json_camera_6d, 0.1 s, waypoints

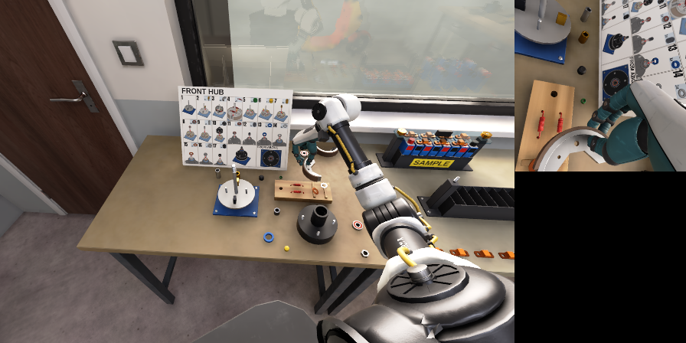R 162 -36 769, 14 75 64, -85 -23 47, 4, tips 15 36 124, 24 54 126, 6 56 125, -10 42 56, -22 41 51. Base. Head -27 46. Camera 653, 0 -68 -73
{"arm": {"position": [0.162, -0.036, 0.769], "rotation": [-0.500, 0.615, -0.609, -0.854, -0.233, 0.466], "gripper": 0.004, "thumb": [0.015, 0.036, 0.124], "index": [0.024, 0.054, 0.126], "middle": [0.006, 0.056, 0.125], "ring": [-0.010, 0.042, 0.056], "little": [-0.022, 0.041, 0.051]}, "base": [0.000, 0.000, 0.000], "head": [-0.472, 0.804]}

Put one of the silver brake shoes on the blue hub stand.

{"arm": {"position": [0.094, -0.057, 0.739], "rotation": [-0.511, 0.609, -0.607, -0.847, -0.239, 0.474], "gripper": 0.000, "thumb": [0.017, 0.057, 0.116], "index": [0.021, 0.043, 0.121], "middle": [0.006, 0.047, 0.121], "ring": [-0.010, 0.041, 0.057], "little": [-0.021, 0.040, 0.052]}, "base": [0.000, -0.001, 0.001], "head": [-0.475, 0.804]}
